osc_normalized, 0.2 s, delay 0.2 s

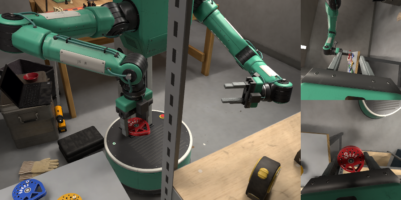R 454 -434 103, 0 0 -100, -7 100 0, 75. L 541 -73 114, -61 -80 0, 1 0 -100, 54. Camera 980 -821 666, -62 53 -58, 65 76 0

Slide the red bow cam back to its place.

[-0.025, -0.273, -0.054, 0.004, 0.009, -0.215, -0.19, 0.000, 0.000, 0.000, 0.000, 0.000, 0.000, 0.02]
